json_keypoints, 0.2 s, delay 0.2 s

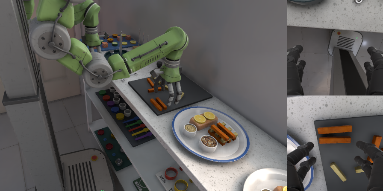R 428 -184 57, 1 0 -100, -10 99 0, 86, tips 18 -51 147, 18 51 147, -18 51 147, -18 -51 147. L 184 188 70, 0 0 -100, 22 -98 0, 126, tips 18 74 147, 18 -74 147, -18 -74 147, -18 74 147. Base. Camera 30 -806 565, 35 74 -58, 93 -37 9
{"right": {"points": [427.7, -183.6, 177.2, 433.7, -237.0, 57.5, 422.9, -131.3, 57.0], "thumb": [18.3, -51.1, 146.7], "index": [18.4, 51.1, 147.0], "middle": [-18.4, 51.0, 146.5], "ring": [-18.4, -51.1, 146.7]}, "left": {"points": [183.2, 188.0, 189.8, 199.6, 116.9, 69.7, 167.4, 259.5, 69.9], "thumb": [18.4, 74.0, 146.6], "index": [18.4, -74.1, 146.5], "middle": [-18.4, -74.1, 146.5], "ring": [-18.4, 74.1, 146.5]}, "base": [0.0, 0.0, 0.000]}

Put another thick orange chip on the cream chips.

{"right": {"points": [428.7, -185.8, 160.3, 433.4, -238.1, 40.0, 423.5, -131.9, 40.7], "thumb": [18.2, -51.0, 146.8], "index": [18.4, 52.0, 147.0], "middle": [-18.4, 50.8, 146.4], "ring": [-18.4, -51.0, 146.6]}, "left": {"points": [183.1, 188.1, 189.8, 199.5, 117.0, 69.8, 167.3, 259.5, 69.8]}, "base": [0.1, 0.0, 0.000]}
